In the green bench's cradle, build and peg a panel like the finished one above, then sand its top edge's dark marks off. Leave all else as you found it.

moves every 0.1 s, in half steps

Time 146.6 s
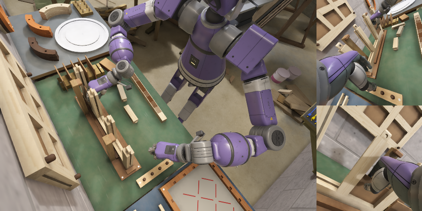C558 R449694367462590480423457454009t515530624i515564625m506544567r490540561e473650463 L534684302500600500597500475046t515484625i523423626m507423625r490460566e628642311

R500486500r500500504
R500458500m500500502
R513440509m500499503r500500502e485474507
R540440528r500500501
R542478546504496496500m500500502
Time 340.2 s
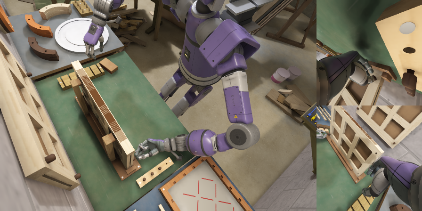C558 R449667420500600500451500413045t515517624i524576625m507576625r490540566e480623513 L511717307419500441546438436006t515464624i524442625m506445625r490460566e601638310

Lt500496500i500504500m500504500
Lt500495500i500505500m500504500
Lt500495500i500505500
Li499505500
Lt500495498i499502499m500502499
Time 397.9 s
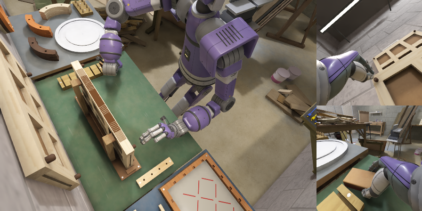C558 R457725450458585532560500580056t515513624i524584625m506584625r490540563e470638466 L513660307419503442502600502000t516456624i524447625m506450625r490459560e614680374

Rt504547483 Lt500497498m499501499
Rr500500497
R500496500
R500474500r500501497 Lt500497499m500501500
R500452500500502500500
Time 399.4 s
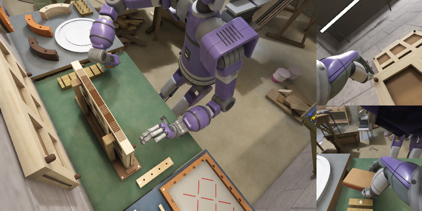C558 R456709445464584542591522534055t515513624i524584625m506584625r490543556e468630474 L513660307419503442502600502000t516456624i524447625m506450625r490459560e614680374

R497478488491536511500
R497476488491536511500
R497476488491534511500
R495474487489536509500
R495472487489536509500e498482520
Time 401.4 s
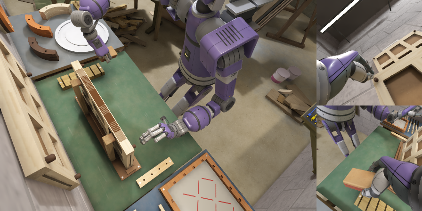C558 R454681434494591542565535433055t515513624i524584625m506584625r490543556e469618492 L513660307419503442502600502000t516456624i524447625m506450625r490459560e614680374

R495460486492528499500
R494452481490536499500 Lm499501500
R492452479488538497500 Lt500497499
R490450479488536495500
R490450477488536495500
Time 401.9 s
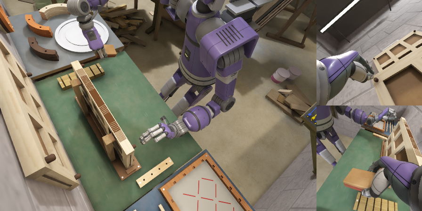C558 R452669428508594533542527413055t515513624i524584625m506584625r490543556e470614496 L513660307419502442502600502000t516456624i524447625m506450625r490459560e614680374

R492452475490536495500
R490452475488536495500
R488454473489536493500
R489460471489534493500e502484504
R489462469489534493500
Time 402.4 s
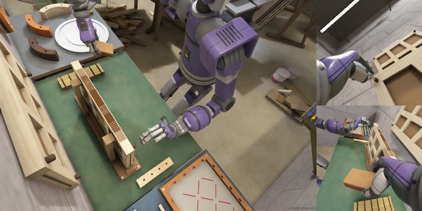C558 R450657421522596518511516402055t515513624i524584625m506584625r490543556e471611499 L513660307419502442502600502000t516456624i524447625m506450625r490459560e614680374

R487462467489536491500 Lm501502499
R485466464489536491500
R485470462489534491500
R486474460489536491500
R484478458491536491500
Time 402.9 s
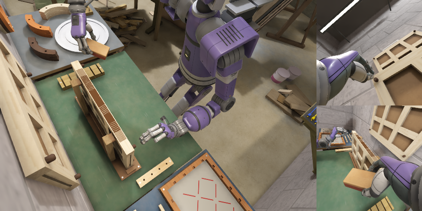C558 R447648410533594499479506402055t515513624i524584625m506584625r490543556e471610498 L513660307419503442502600502000t517456624i524447625m507450625r490459560e614680374

R484480456491536491500 Lm499502499
R482484454489534491500
R482488454489534491500
R482492452491536491500e495490487
R484494452491536491500
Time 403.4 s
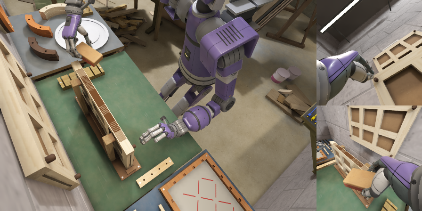C558 R442644397538590479449501414055t515513624i524584625m506584625r490543556e469609494 L513660307419503442502600502000t516456624i524447625m506450625r490459560e614680374

R484496452491538491500
R484502454491536493500
R484506458493536493500t503547483m500475493
R487512465494534495500
R492514473494528497500
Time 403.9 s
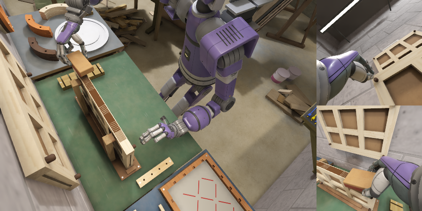C558 R438645384533586461424500435055t514513624i524583625m506584625r490543556e468607490 L513660307419503442502600502000t516456624i524447625m506450625r490459560e614680374

R497508488496516498500
hold
R500500500500502500500
hold
hold
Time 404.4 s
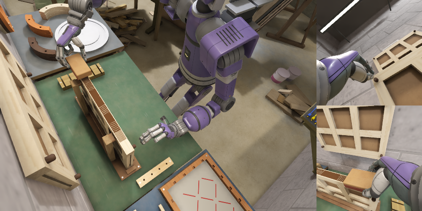C558 R438646383531585457419500442055t513513624i524583625m507584625r490543556e467608489 L513660307419503442502600502000t516456624i524447625m506450625r490459560e614680374

R500514502500504500500t507547483i497473495
R502528502500508498500
R509528493
R518518478e496498484
R535510453
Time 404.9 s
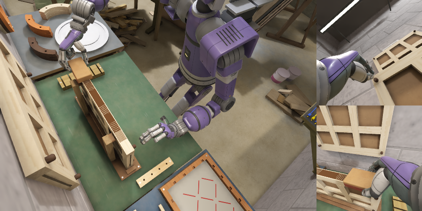C558 R439650381530584455417500445055t515513624i523583625m506584625r490543556e467609488 L513660307419502442502600501000t516456624i524447625m506450625r490459560e614680374

R553510429502500500500
R562508413
R565508412e489500423
R565508412e492500419
R564508414e496502415
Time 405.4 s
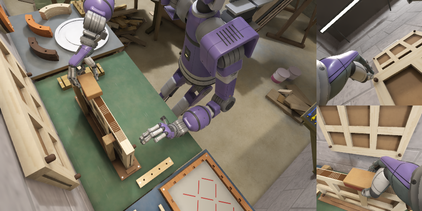C558 R454650360530584456417500445055t515513624i523583625m506584625r490543556e464608471 L513660307419503442502600502000t516456624i524447625m506450625r490459560e614680374

R565508412e502504414
R567510410e509504408
R565510410e515506407
R562510413e519506409
R564510414e525506408
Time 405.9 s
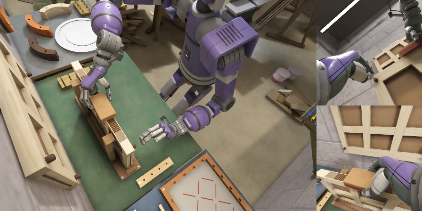C558 R470650337530584456417500445055t515513624i523583625m506584625r490543556e467608447 L513660307419502442502600502000t516456624i524447625m506450625r490459560e614680374

R564510414e531506408
R567510412e539506407
R564510414e545506410
R557510423e546506420
R544510442e540506439
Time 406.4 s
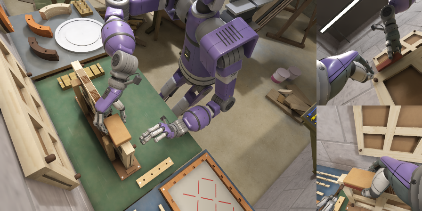C558 R486650315530584456417500445055t515513624i523583625m506583625r490543556e477609425 L513660307419503442502600502000t516456624i524447625m506450625r490459560e614680374

R507510493t503547483e507504493 Lt500496499
R470510543e472502544
R442510579e453502578
R431508592e453502592
R431508594e459502595
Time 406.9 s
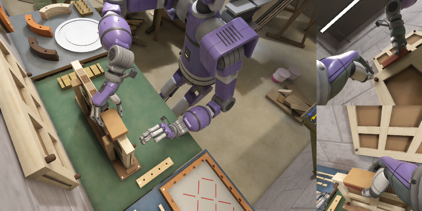C558 R479650325530584455417500444055t516513624i523583625m506583625r490543556e471609435 L513660307419502442502600502000t516456624i524447625m506450625r490459560e615680374

R431510594e467500597
R433510592e473500596
R433508594e481500595
R433508592e487502591
R433508592e494500590
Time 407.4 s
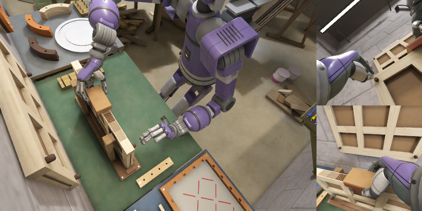C558 R461650350530584455417500445055t516513624i523583625m506583625r490543556e465608461 L513660307419502442502600501000t516456624i524446625m506450625r490459560e614680374

R435508592e498500588
R433508594e504498587
R433508594e508500581
R433508592e511502573
R438508583e512504563
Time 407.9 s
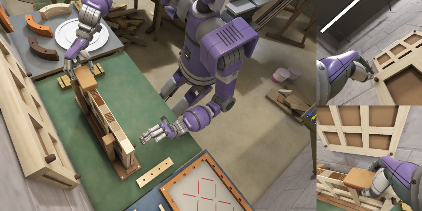C558 R444650373530584455417500444055t516513624i523583625m506583625r490543556e466608483 L513660307419502442502600502000t516456624i524446625m506450625r490459560e614680374

R451508568e512504547
R470508543e507502529
Rt502547483i498473495
hold
hold
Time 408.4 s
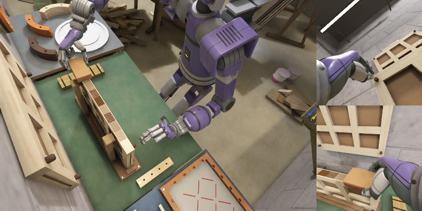C558 R438650382530584455417500444055t515513624i523583625m506583625r490543556e467608489 L513660307419502442502600502000t516456624i524446625m506450625r490459560e614680374

R519508474
R542508442
R560510417
R565510412e487498426
R567510408e492498419
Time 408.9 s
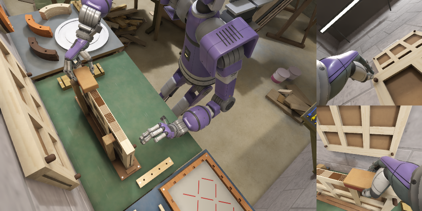C558 R448650368530584456417500445055t514513624i523583625m506584625r490543556e465608478 L513660307419503442502600502000t516456624i524446625m506450625r490459560e614680374

R567510408e494502413
R567510408e500504412
R567510410e505506408
R569510406e511506405
R569510406e517508403
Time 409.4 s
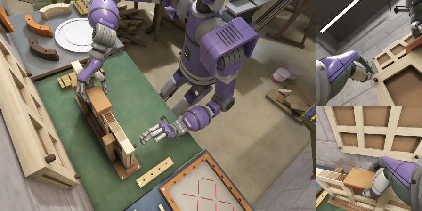C558 R465650344530584456417501444055t513513624i523583625m506584625r490543556e465608455 L513660307419503442502600502000t516456624i524446625m506450625r490459560e614680374

R569510406e525508400
R569510406e533506403
R569510406e539506401
R567510410e545506406
R560510419e546506416
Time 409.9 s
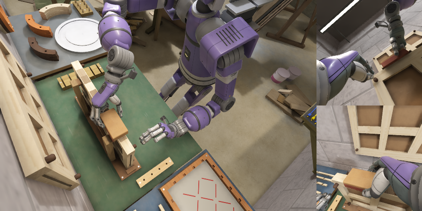C558 R483650320530585456417501444055t513513624i523583625m506584625r490543556e474608429 L513660307419503442502600502000t516456624i524446625m506450625r490459560e614680374

R548510436
R509510489
R470510541t505547483
R443510577e457500574
R433510590e456498588
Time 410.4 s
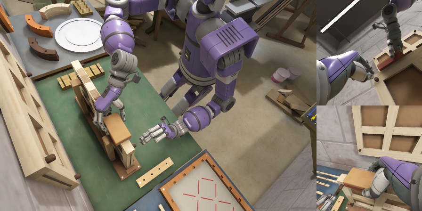C558 R482650321530584455417500444055t515513624i524583625m507583625r490543556e473608431 L513660307419502442502600502000t516456624i524446625m506450625r490459560e615680374

R433510592e461500593
R433510592e465502595
R433508592e473500594
R433508592e481500593
R431508594e487500595
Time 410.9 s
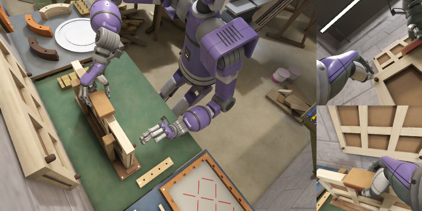C558 R465650345530584455417500445055t515513624i524583625m507583625r490543556e465608456 L513660307419502442502600502000t516456624i524446625m506450625r490459560e614680374

R433508592e494500590
R431508594e498500590
R431508594e504500587 Lm500501499
R433508594e508500581
R433508594e513500578
